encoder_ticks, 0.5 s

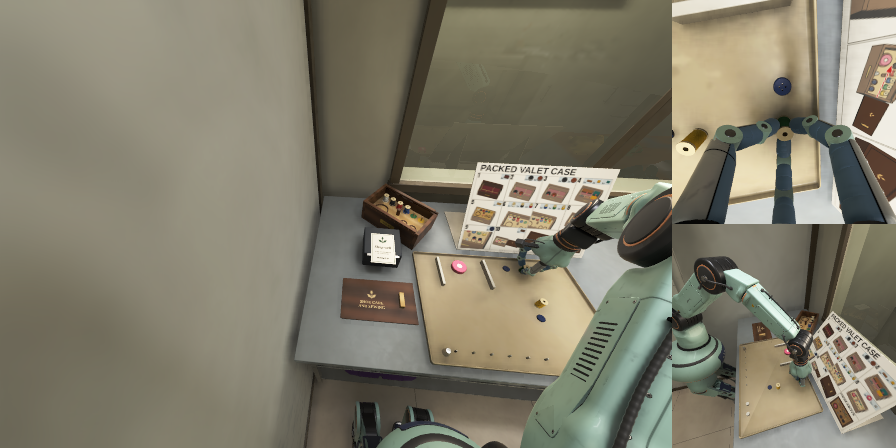R joints 37 44 79 11 47 -5, 474 -363 33, 8 0 -100, 78 -63 6, 14, tips 0 -14 146, 14 8 146, -13 7 146. Torso joints 268. Base. Camera 51 217 665, 66 6 -75, 9 -100 0
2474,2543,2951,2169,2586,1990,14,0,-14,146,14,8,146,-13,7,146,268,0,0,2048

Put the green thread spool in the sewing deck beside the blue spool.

2464,2467,2945,2155,2665,2019,0,0,-6,142,4,3,140,-2,1,140,268,0,0,2048
